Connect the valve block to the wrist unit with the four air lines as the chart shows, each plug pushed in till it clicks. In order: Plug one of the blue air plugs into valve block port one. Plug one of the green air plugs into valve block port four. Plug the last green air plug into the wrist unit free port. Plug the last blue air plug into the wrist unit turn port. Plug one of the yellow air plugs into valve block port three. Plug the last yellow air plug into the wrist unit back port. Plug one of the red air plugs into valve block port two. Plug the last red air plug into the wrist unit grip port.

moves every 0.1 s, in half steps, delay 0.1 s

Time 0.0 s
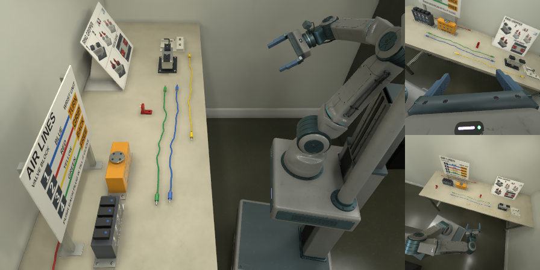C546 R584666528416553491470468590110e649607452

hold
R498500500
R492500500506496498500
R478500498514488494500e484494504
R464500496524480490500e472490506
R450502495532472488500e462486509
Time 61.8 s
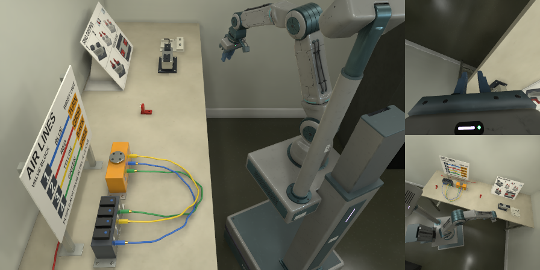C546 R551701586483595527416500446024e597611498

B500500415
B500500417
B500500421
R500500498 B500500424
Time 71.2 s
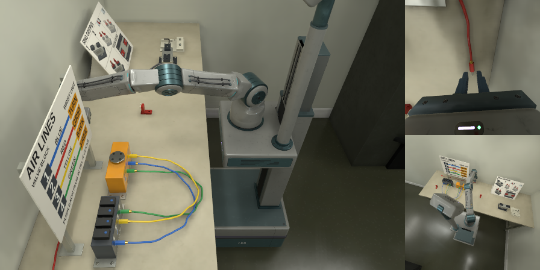C546 R387731484487597519401490487020e481661479

R500532500
R500522500
hold
hold
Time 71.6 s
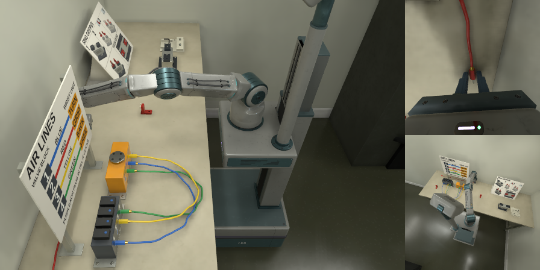C546 R387739484487597519401490488020e480664478

hold
R500500500500500500480
hold
hold
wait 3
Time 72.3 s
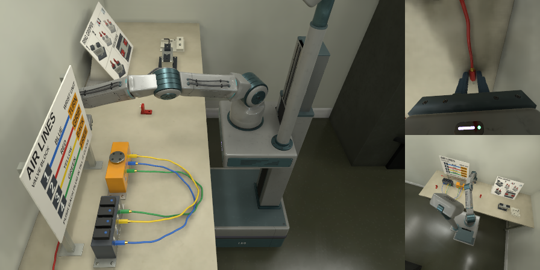C546 R387739484487597519401489488014e480664478

hold
hold
hold
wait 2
Re498492512
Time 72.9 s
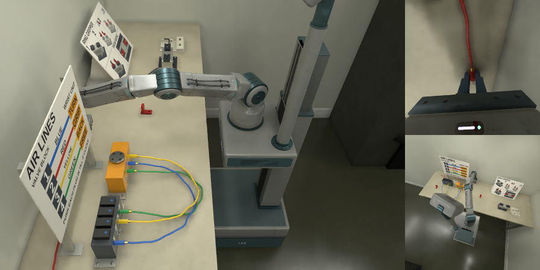C546 R387739484487597519401490488012e480664478

Re494488524
Re494486530
Re494488530
R500500500e494490530
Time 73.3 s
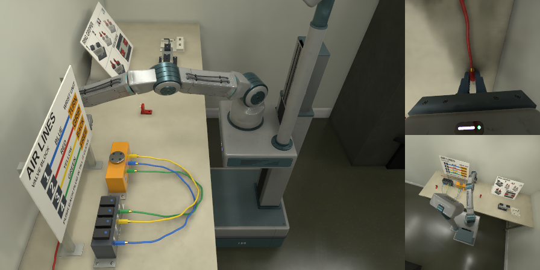C546 R387739484487597520401489488012e480662482

Re492492530
R502494502e494488528
R504470512e502476522
R508444526e512460520
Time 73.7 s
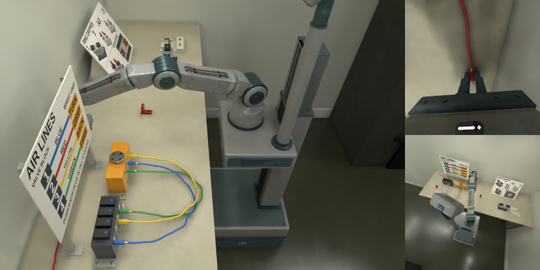C546 R387738484487597519401490488012e478660488

R513424544
R517416558
R521416566
R523418570
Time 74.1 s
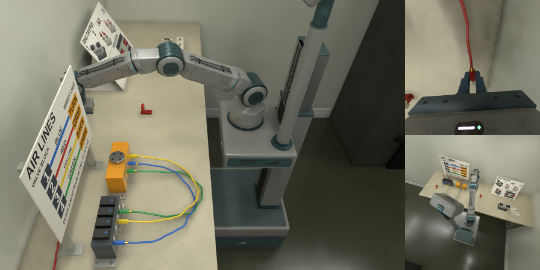C546 R391720496487597519401489488012e484645495

R525422572
R527426574
R537430573
R549436571
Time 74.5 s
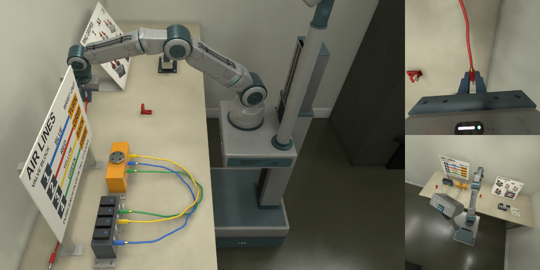C546 R395706509487597519401489488012e489637501

R561442567
R569448565
R577456561
R583462559
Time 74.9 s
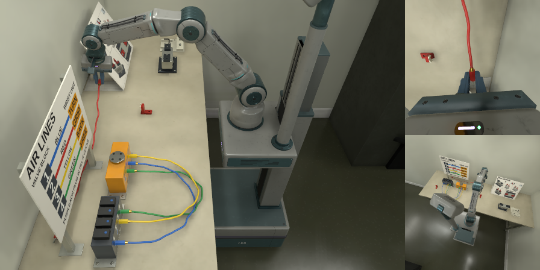C546 R411694525487597519401489488012e505620508

R589468555500500498500
R593472551502500496500
R595474549e578458525
R595476549500500496500e578462525
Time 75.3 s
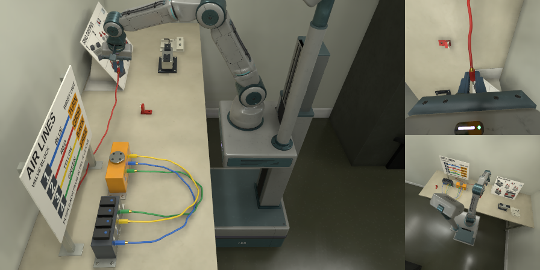C546 R430688535488597520401491488012e522609513

R595476549500500496500
R593476549500500496500
R595476547500500496500
R595476549500500496500
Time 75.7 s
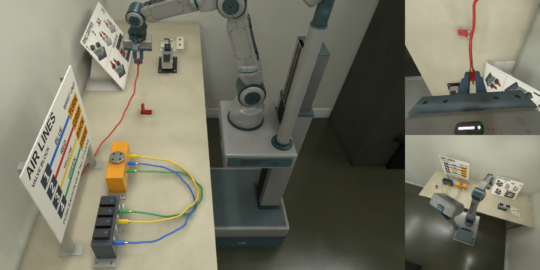C546 R450683546490598520401493487012e539603516

R595476549500500496500
R595476549502500496500
R595478549502500496500
R593478547500500496500
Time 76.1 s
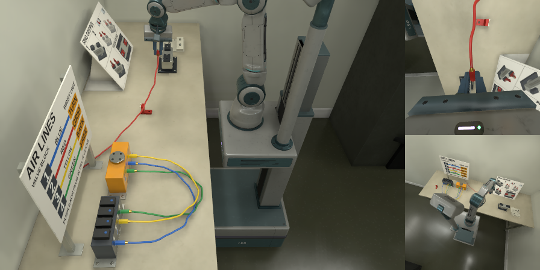C546 R470678556492598520401495487012e556600518

R593476547500500496500
R595476549500500496500
R597476549500500496500
R595478549500500496500
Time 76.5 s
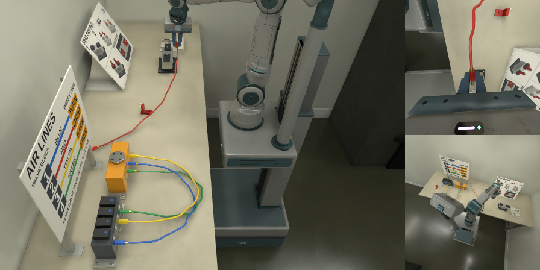C546 R487674564494598520401496487012e568600517

R593478549502500496500
R595476549
R595476547500500496500
R591478547
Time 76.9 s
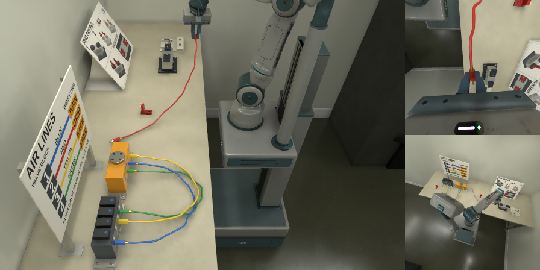C546 R510668576496598520401498487012e585602515

R571482537
R550486525
R526492514
hold
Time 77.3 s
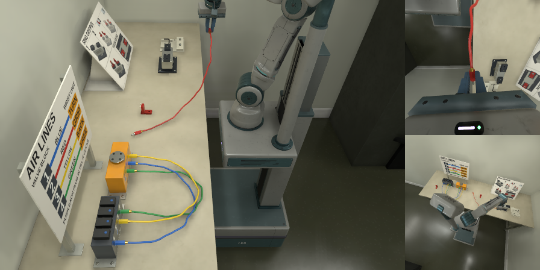C546 R521666581496598520401499487012e591604513

hold
hold
hold
hold
R486506474500496500500
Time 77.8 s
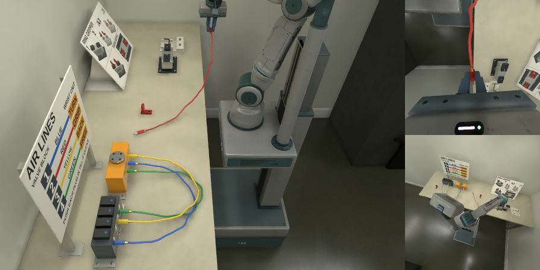C546 R521666581497598520401499487012e591604513

R469512444500492500500
R453518417500486500500
R445522401500482500500
R441524393500480500500
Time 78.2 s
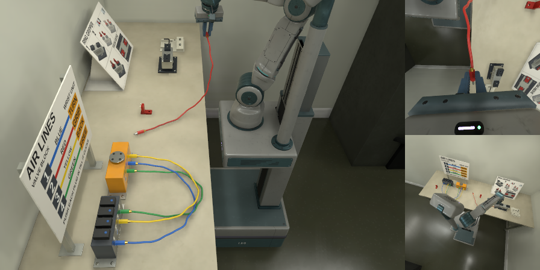C546 R514668569495598520402500480012e593605513

R440524391498480500500
R438524391498478500500
R438526389498478500500e476492516
R440526389498476500500
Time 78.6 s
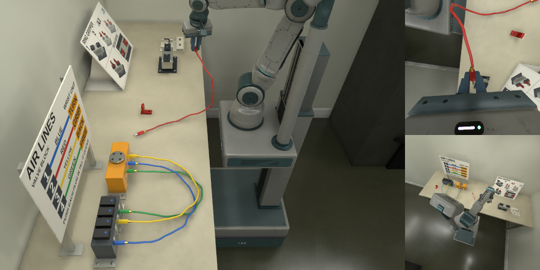C546 R503673549493598520406500467012e591604513

R440524389498476500500
R444526387498474500500
R448528383498474500500
R456528383498474502500
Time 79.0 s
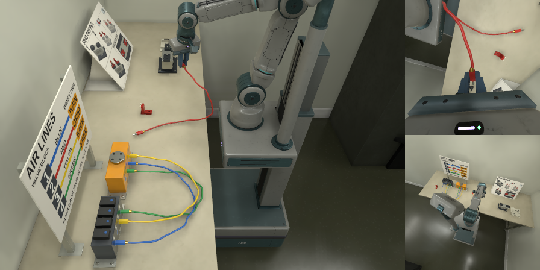C546 R489679523490598518414501449012e580601515

R462528381498474502500
R470530380498474500500
R476532380500474500500
R480534378498472500500
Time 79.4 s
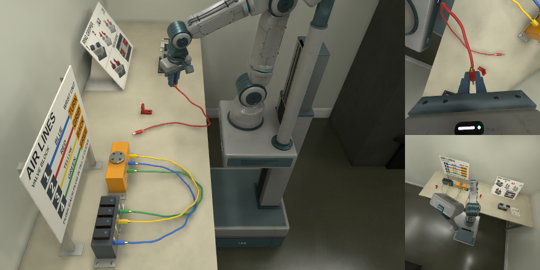C546 R483684501487598516423500436012e571600514

R484534374498472500500
R486534376498472500500
R486532378498472500500
R486534376498472500500
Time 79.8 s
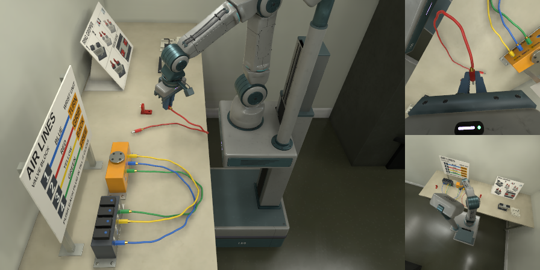C546 R479691476484598513438500422012e558600511

R486534376500472500500
R486534376500474500500
R486532378498474500500
R486534378498474502500
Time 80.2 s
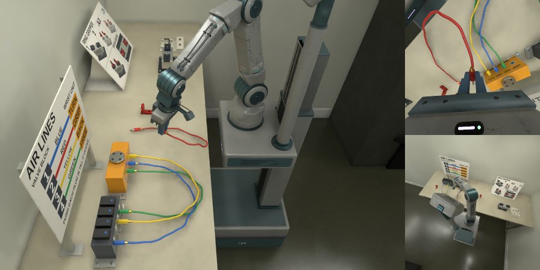C546 R476699447482598510456501410012e537605499

R486534378498474502500
R486534376498474500500
R486532378498476500500
R486534378498476500500
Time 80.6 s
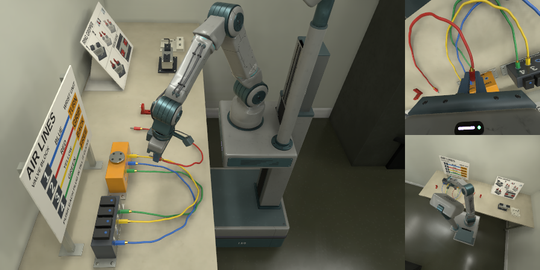C546 R473706421480598506474500403012e523614485

R486534378498476502500
R484534378500478502500
R482534380500480500500
R478538382500480500500
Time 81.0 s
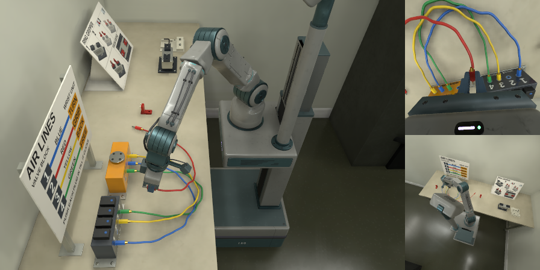C546 R471712398479598503488500401012e516624472

R472544388498480500500
R465548412498484502500
R461546443498488502500
R468532472
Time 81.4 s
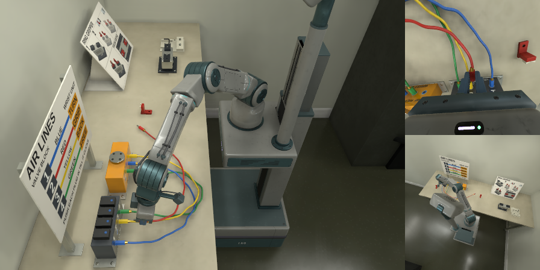C546 R465723374480598500502500400012e510647452

R476520490
hold
R494502502
hold
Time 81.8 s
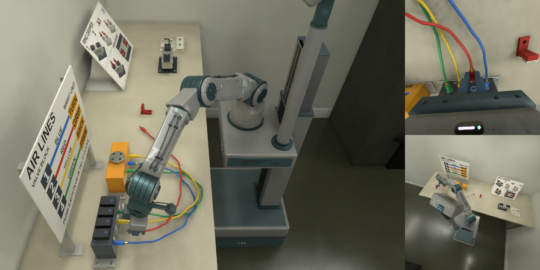C546 R461727372479598499504500400012e508650451

hold
hold
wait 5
R492504500
R482508500
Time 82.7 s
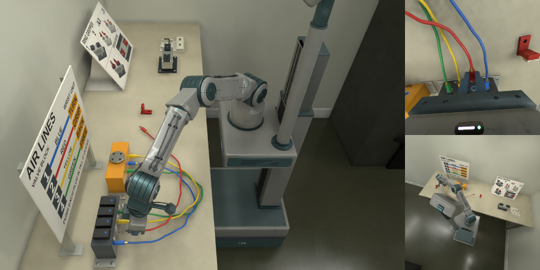C546 R461727372479598499504500400012e508650451

R478510500
R480508500
R482504500
R482502500
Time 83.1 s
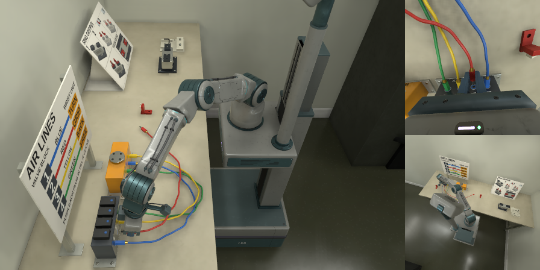C546 R456729372479598499504500400012e506654450

R484498500
R484498500
R482500500
R478500500
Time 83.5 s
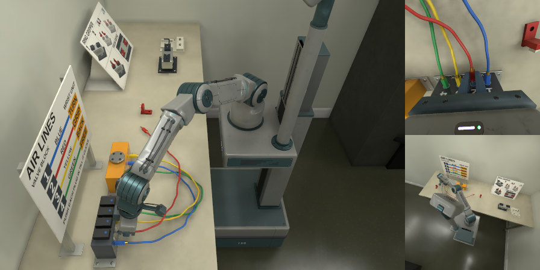C546 R454729372479598499504500400012e506656449

R476500500
R474500500
R476500500
R474500500
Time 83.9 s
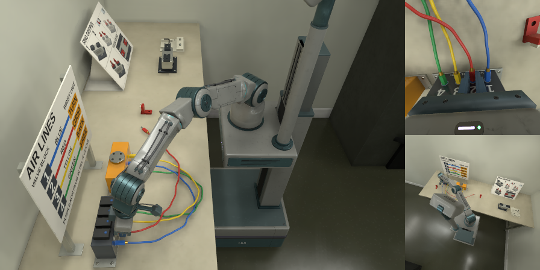C546 R451729371480598499504500400012e505660448

R480500500
hold
R480500500
hold
hold
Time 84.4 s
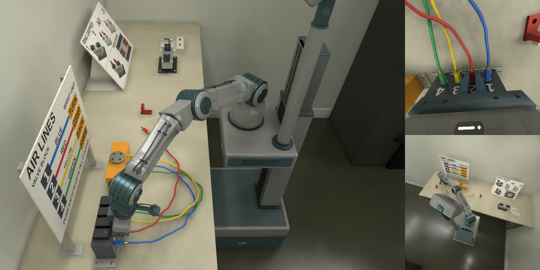C546 R450729371481598500505500400012e504661447

R488500500
R494500500
R498500502
R500498502
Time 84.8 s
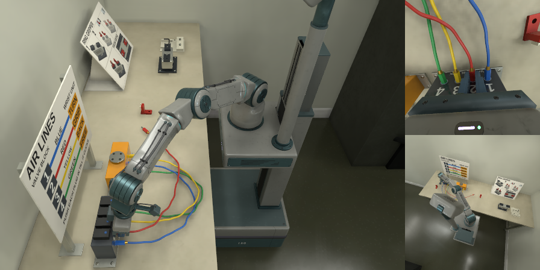C546 R450729371480598499504500400012e504660448

R502498502
R500498502
R502498502
hold
R502498500
R500498500
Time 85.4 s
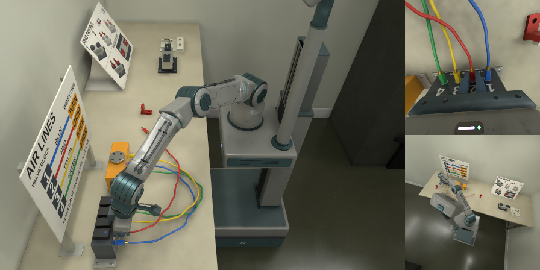C546 R450729371479598499504500400012e505659449

R498498500500500500515
R498498500500500500512
R502496502
R512476506
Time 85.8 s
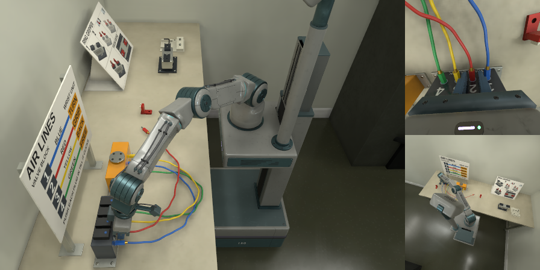C546 R450728371479598499504500400024e505659448

R526452514500504500500e506454526
R549446539500510502500e515414546
R565460567500516502500
R561478595500520502500
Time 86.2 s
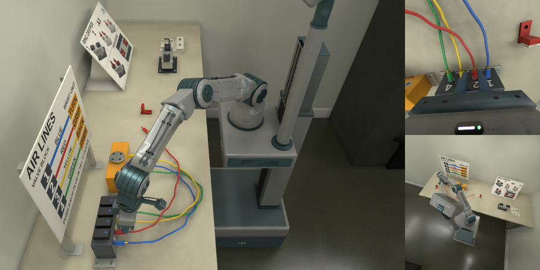C546 R456721375479598500501500400024e507649453

R544494611500522502500
R520502622502522502500
R504504626502524502500
R492504626502526502500
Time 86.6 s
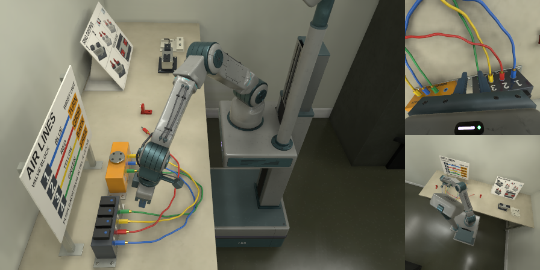C546 R465719396476597503486499401024e513628469

R486504624502526502500
R482504624502526502500
R482504624502528502500e515468558
R482504624502528502500
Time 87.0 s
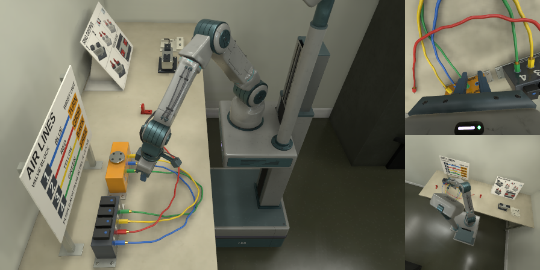C546 R462720426475597509466500406024e519616485

R482504624502526502500
R482504624502526502500
R482504624502526502500
R482504624502526502500
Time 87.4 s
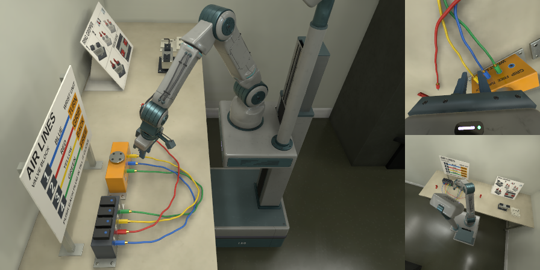C546 R459720449476596513450500413024e522612492

R484506622502524502500
R484508622504522502500
R484514620504522502500
R483518606502518502500
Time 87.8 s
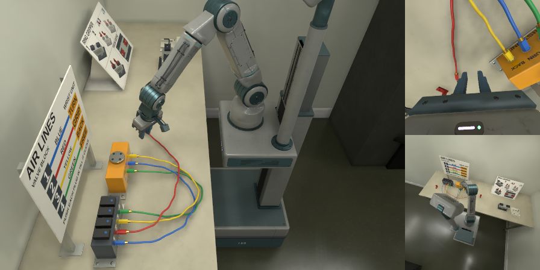C546 R455722478478595520434500425024e526609501

R487522586502514502500
R493520558502508500500
R496516532500504500500
R498508514
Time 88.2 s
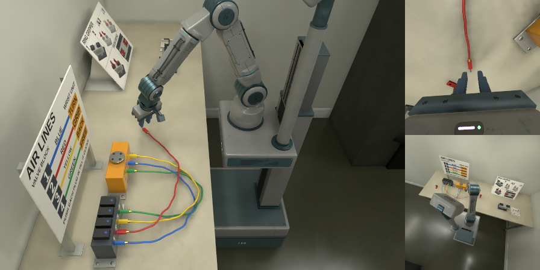C546 R453726493479595522428500431024e524609504

hold
hold
hold
hold
R500522500
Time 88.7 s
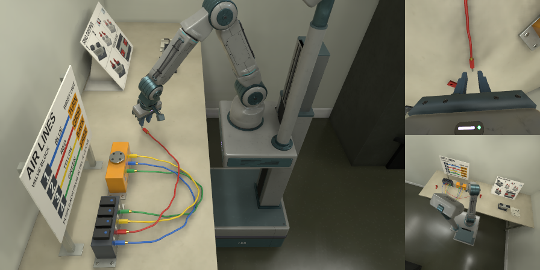C546 R453727495479595522428500431024e524609504

R500544502
R500552502
R500544502502500500500
R502532500
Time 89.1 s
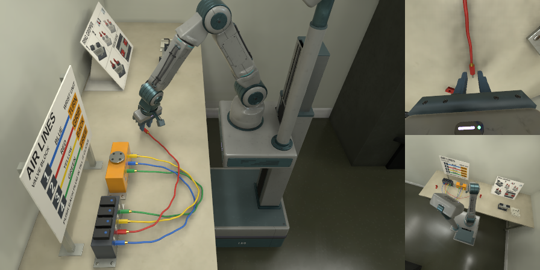C546 R453735495479595522427500431024e519611502

R500522498e484508498
R500512500
R500504502
hold
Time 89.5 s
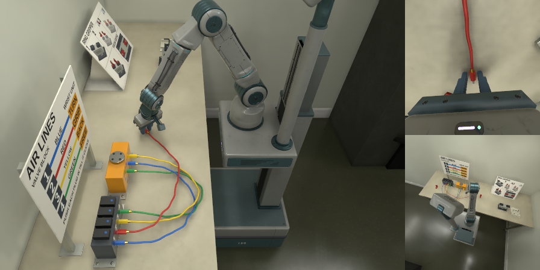C546 R453739495479595523428500431024e515614501

R500498500500500500476
hold
hold
hold
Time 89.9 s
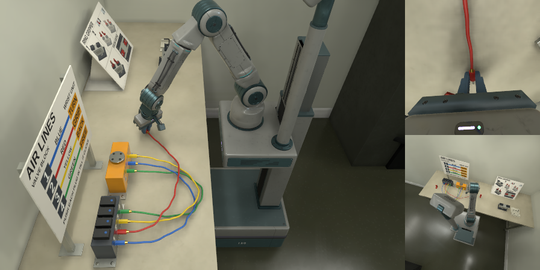C546 R453739495479595523428501431012e516614501

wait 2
R502472488
R504446470
R507432438
R507436410500498500500
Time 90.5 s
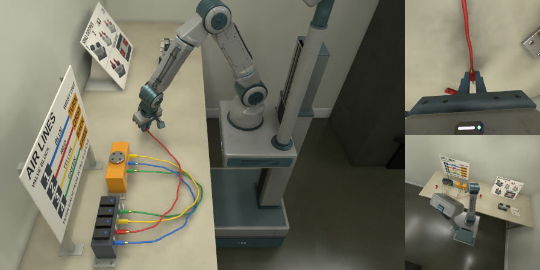C546 R453732491479595523427500431012e519612502

R508454388500490500500
R512474378500478500500
R516488374500462500500
R518490374498448500500
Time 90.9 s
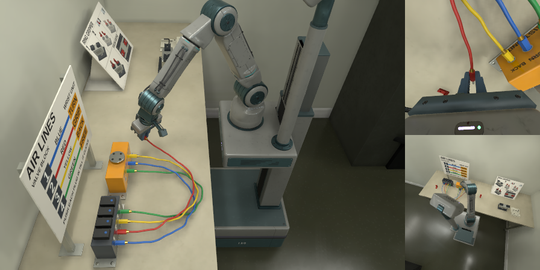C546 R455723467476595521436500424012e523611497

R522492376498438500500
R524496378500436500500
R524500374500438500500
R520506380498442500500e474522472
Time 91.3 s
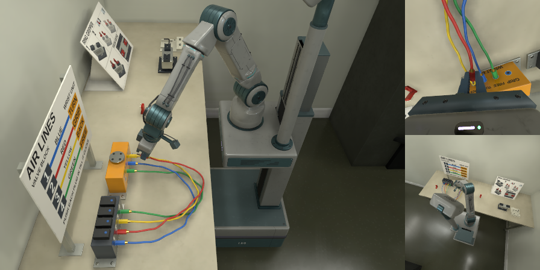C546 R460722441470595509474501403012e523612490

R505518404498456500500
R485528436498470500500
R480528468500484500500
R482520490
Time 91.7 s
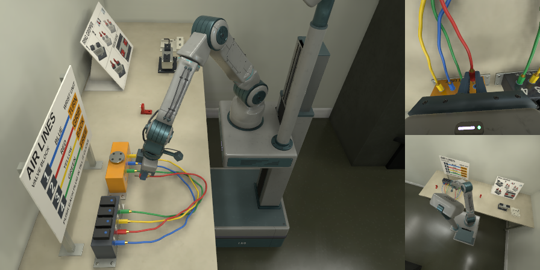C546 R459727423469595499504501400012e515619483

R490508500
R496502500
hold
hold
hold
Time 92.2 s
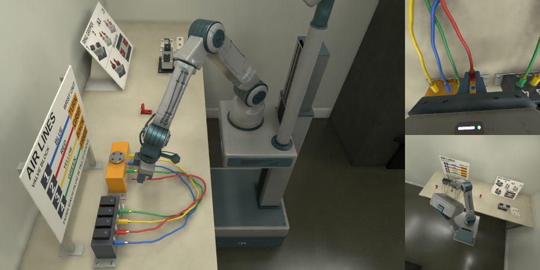C546 R458728423469595499504501400012e514620483

hold
R486502502
R474504502
R474504502
R482500502
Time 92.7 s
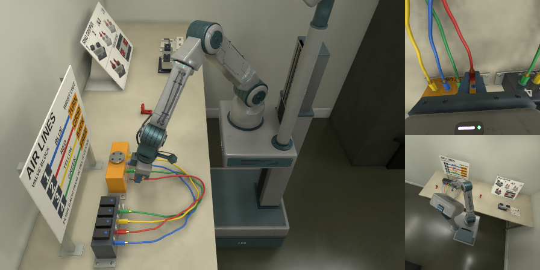C546 R454729423469595499504501400012e512621483

R484498500
R484500500
R482500498
R480500500
